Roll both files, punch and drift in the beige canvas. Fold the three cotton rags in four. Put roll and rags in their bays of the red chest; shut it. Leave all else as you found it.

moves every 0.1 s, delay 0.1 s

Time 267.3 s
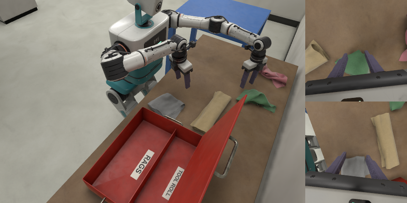C550 R540695448521597512551500414071e465625396 L636717466504600494588499548061e592659532

L500510500
L500512500
L500513500
L500513500
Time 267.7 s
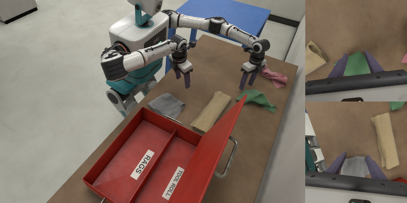C550 R540695448521597512551500414071e465625396 L636720466504600494588499548061e592661532

L500512501
L500510501
L501508500
L500506500
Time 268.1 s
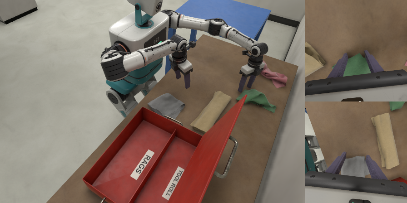C550 R540695448521597512551500414071e465625396 L636726466504600494588499548061e593664533

L500505500
L500503500
hold
L500501500500500500491
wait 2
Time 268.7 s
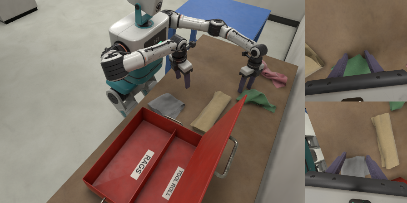C550 R540695448521597512551500414071e465625396 L637727466504600494588499548061e593665533

hold
hold
L501500500500500499490
hold
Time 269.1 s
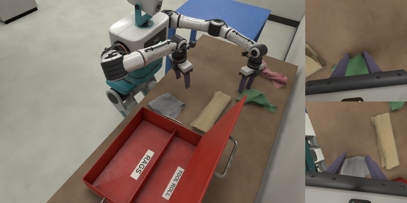C550 R540695448521597512551500414071e465625396 L636727466504600494588500548052e593665533

hold
hold
L500501500500500500490
hold
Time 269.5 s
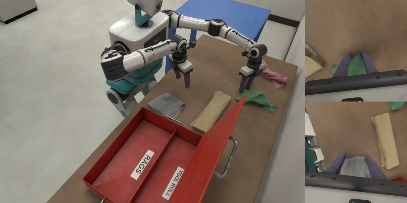C550 R540695448521597512551500414071e465625396 L636727466504600494588499548042e593665534

hold
hold
L500501500500500500490
L500501500500500500490
hold
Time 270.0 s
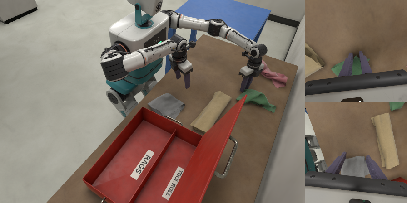C550 R540695448521597512551500414071e465625396 L636727466504600494588500548022e593665534

hold
L501501500501500500493
hold
hold
hold
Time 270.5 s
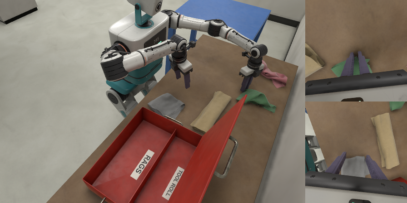C550 R540695448521597512551500414071e465625396 L636727466504600494588499548015e593665533

L501500500500500500493
hold
L500500500500500499503
hold
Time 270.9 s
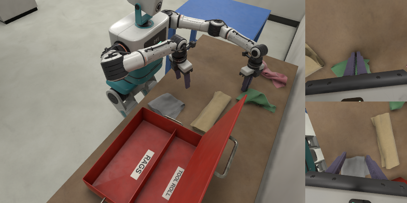C550 R540695448521597512551500414071e465625396 L637727466503600495588500548006e593665533

L500500500500500500495
hold
hold
hold
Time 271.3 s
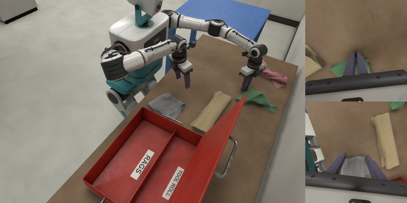C550 R540695448521597512551500414071e465625396 L637727467504600495588499548009e593665533

hold
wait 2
L500499500
hold
hold
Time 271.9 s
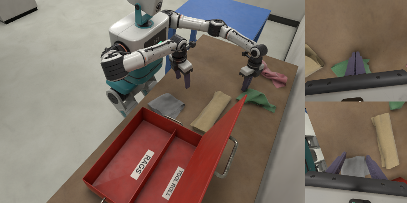C550 R540695448521597512551500414071e465625396 L637727466504600495588499548002e593665533

L500496500499500500500
L499491501e501492506
L499486502499501499500
L499483501498501499500
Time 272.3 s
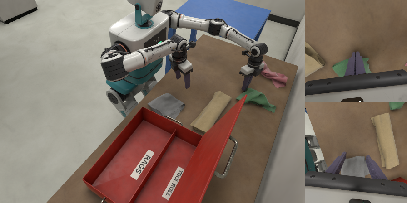C550 R540695448521597512551500414071e465625396 L636726466504600494588499548002e593663534

L499482501498501500500
L499482502499501500500
L499483502499501499500
L499486502499502499500
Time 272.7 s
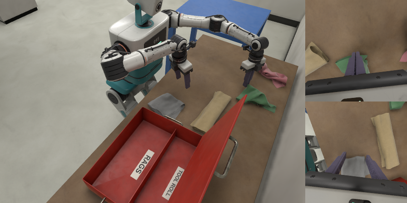C550 R540695448521597512551500414071e465625396 L636718467505599491589499547002e594660537

L500491501499501500500
L500496500499500500500
hold
hold
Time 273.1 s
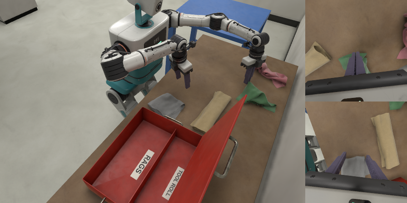C550 R540695448521597512551500414071e465625396 L636713468506599489589499545002e594658539

R501500503502499497500 L498489501500504498500
R503500505504498495500 L496478502500509495500
R503500505505497494500 L495470503500510494500
R503501506505497494500 L495467504500510495500
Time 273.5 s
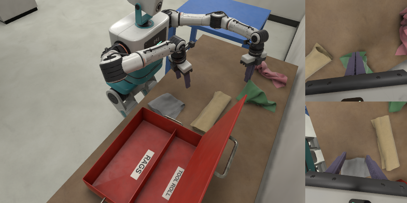C550 R541695449525596515552500414071e464627395 L635709468509599489592496539002e595656541

R503501506505498493500 L494465504500510495500
R503501507505498493500 L493465504500510495500e498482510
R504501507505497494500 L492465504500510494500
R504501507505497494500 L491467504500510494500
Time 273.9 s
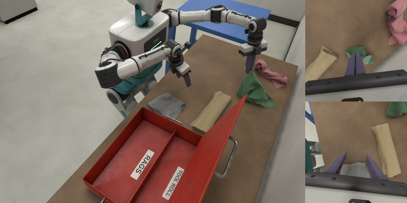C550 R542695452533591523555501417071e459631391 L632693470516598486596488525002e594649546

R504500507505498494500 L490468505500510494500
R503500508505498494500 L488467505500511494500
R503500508505497493500 L486467505500512493500
R503501507505497493500 L484467505500512492500
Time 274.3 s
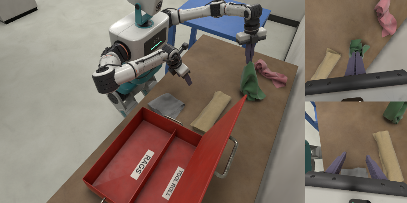C550 R543695455539587530558502419071e456636389 L628680472522596483597479512002e593643550

R504501507505498494500 L482467506500512492500e495484514
R503500508505498494500 L481468506500512493500
R503500507505497494500 L480472507500512493500
R503500507505497494500e493508497 L479476507500512493500
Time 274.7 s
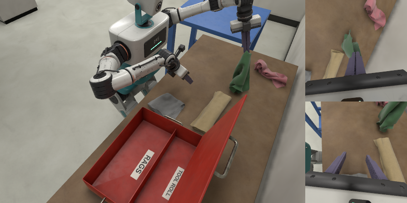C550 R545695459547579539562502421071e453640387 L620664474531592477594466492002e592637556

R503500507505498494500 L479481508499512493500
R503500507505498494500 L479486509499511493500
R502500506505497494500 L479491510500509493500
R502500505505497493500 L478496511501508493500
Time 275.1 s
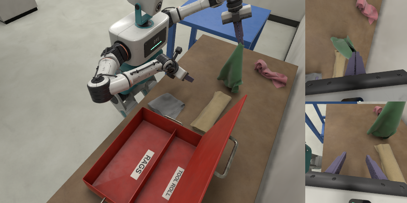C550 R546696462553571547565502424071e450645386 L611655478537588470586455476002e591635562

R502500505505498493500 L476497512501507493500
R502499505505498494500 L474496514500507493500
R502499505505497494500 L472497516500507493500e496497517
R502499504505498494500 L472497516501507493500e492491519
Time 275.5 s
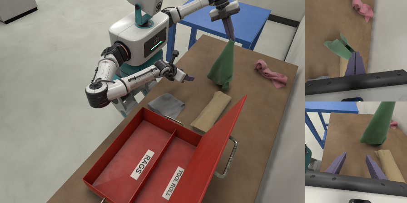C550 R547695464557562554568501427071e447650384 L600653483544583466577446467002e590634569

R501499502503499496500 L473497515501506493500e491489520
L474498515500507493500e492492517
L476498514500507493500
L478498513501507493500
